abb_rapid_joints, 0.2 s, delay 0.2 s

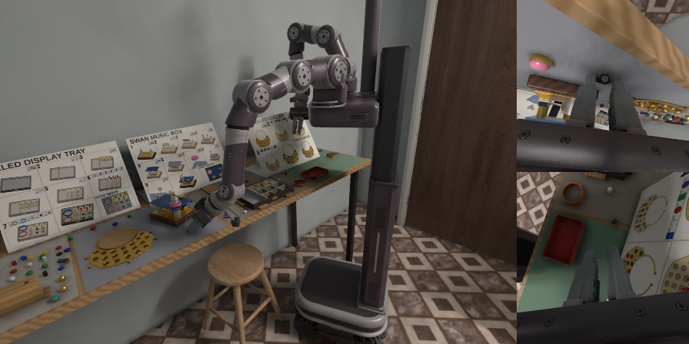R joints 15 27 38 126 91 33 -19, 265 -116 195, -1 57 -82, 100 0 -1, 15. L joints 60 91 2 73 -71 -40 20, 430 561 21, 72 4 -69, -7 100 -2, 20. Torso joints 900. Base. Camera -114 1151 497, 41 -84 -36, -91 -41 -7
T_ROB_R: MoveAbsJ [15.4,27.1,37.9,126.1,90.5,33.5,-19.3], vmax, fine, tool0;
T_ROB_R: g_MoveTo 15.1;
T_ROB_L: MoveAbsJ [60.1,90.8,1.6,73.2,-70.6,-40.0,20.1], vmax, fine, tool0;
T_ROB_L: g_MoveTo 19.9;
Set_torso [900.0];
Set_base [0.0,0.0,0.0];

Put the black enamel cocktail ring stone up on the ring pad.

T_ROB_R: MoveAbsJ [15.4,27.1,37.9,126.1,90.5,33.5,-19.4], vmax, fine, tool0;
T_ROB_L: MoveAbsJ [60.1,91.0,1.8,73.0,-69.9,-40.4,19.2], vmax, fine, tool0;
T_ROB_L: g_MoveTo 0.0;
Set_base [0.0,-0.1,0.0];
